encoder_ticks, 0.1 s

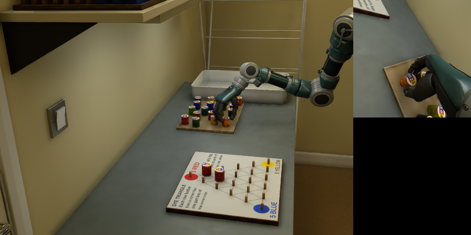R joints -16 19 57 106 41 -74 -23, 302 -552 45, 5 -2 -100, 92 -38 5, 37, tips 15 21 124, 24 73 125, 6 73 125, -10 40 66, -21 40 59. Torso joints 791. Base. Camera 1589 512 708, -64 -68 -37, -72 69 -4
1870,2268,2697,3254,2514,1201,1786,37,15,21,124,24,73,125,6,73,125,-10,40,66,-21,40,59,791,0,0,2048

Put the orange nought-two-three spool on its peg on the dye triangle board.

1869,2270,2697,3251,2520,1201,1780,17,15,32,124,24,61,125,6,61,125,-10,40,66,-21,40,59,791,0,0,2048
